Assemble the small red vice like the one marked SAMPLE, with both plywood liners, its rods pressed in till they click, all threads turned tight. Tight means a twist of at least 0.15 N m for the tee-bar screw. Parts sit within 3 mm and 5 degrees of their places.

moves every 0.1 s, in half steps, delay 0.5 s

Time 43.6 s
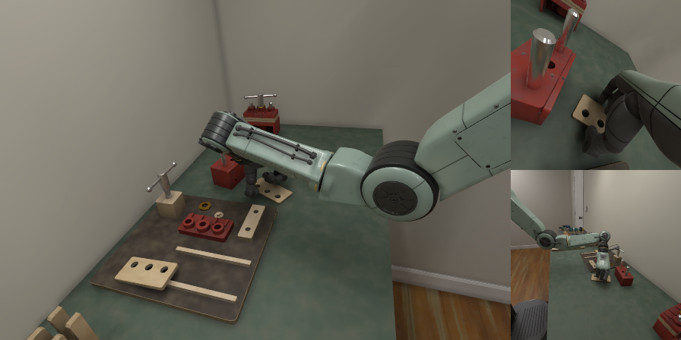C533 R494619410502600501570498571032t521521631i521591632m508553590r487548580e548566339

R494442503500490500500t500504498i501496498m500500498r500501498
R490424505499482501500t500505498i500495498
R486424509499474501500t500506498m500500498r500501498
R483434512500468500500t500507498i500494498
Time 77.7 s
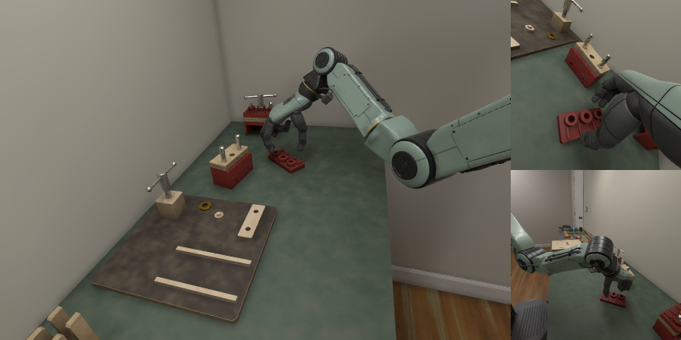C533 R511604443500600500402500521068t519513649i531600650m509599650r487548579e574579369

R497500500501578499500
R499500501500576497500
R500502500500576497500
R499502499500578497500
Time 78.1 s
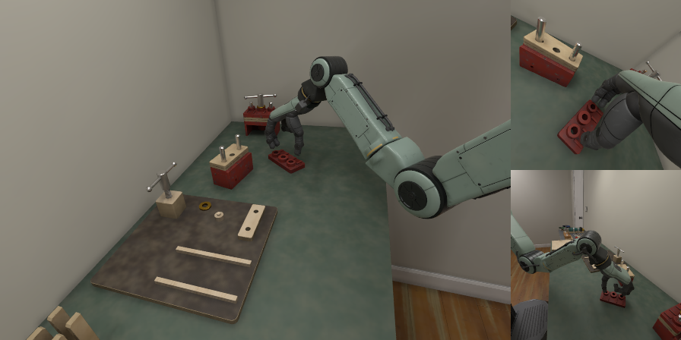C533 R512604443499600500427500568068t519513649i531600650m509599650r487548579e572587358

R497500500500582497500
R497500500500584497500
R499500499499580499500
R499500499499576499500
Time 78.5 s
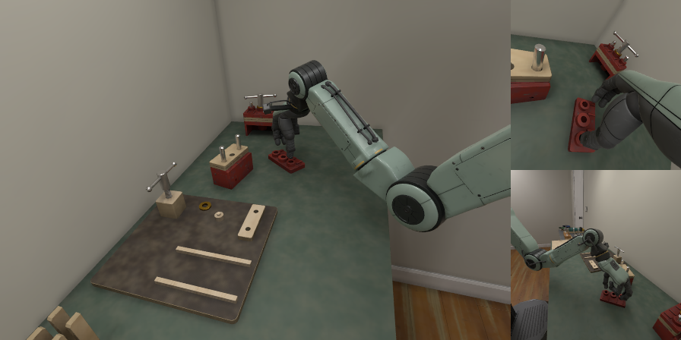C533 R512604443499600500485500599068t519513649i531600650m509599650r487548579e566588353

R500498500498564496500
R500498500498546496500
R500498500499526499500
hold
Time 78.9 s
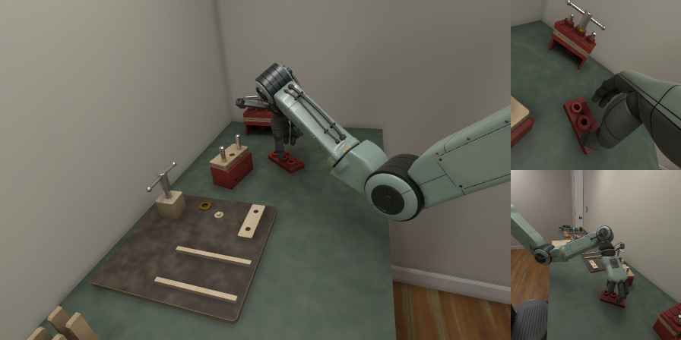C533 R511604443499600501546500589068t519513649i531600650m509599650r487548579e555581355

hold
R500500500500500500500
hold
R499502499
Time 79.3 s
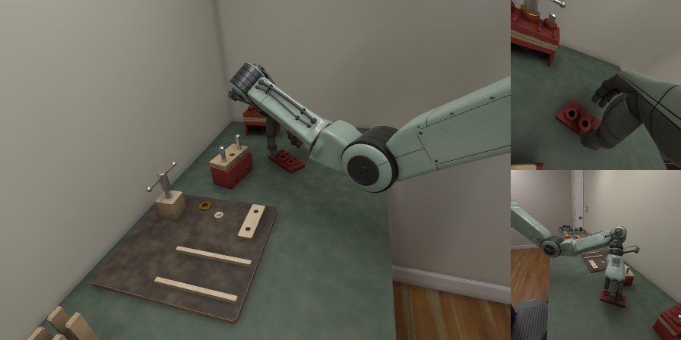C533 R511604443501600500582499558068t519513649i531600650m509599650r487548579e546569362

R497512500
R499526501501500499500
R499534501
R499538501501500499500
R500534500
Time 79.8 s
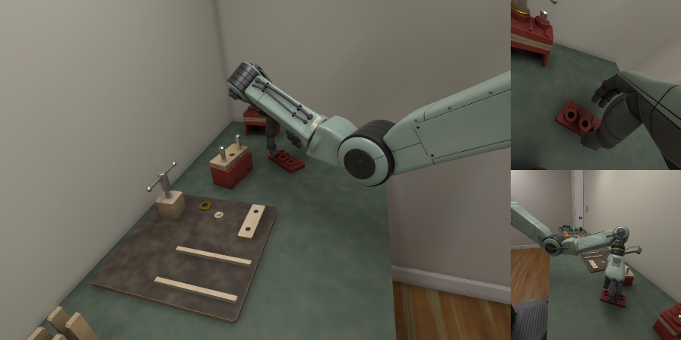C533 R512604443501600500584499554068t519513649i531600650m509599650r487548579e546568363

R500526500
R500512500
hold
hold
